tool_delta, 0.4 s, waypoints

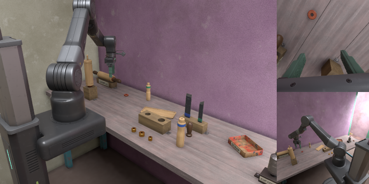R -187 497 1564, -1 100 0, -9 0 -100, 76. Base. Camera 676, 0 38 93, 100 1 0

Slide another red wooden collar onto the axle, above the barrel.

R591473609500501500492 B500500500
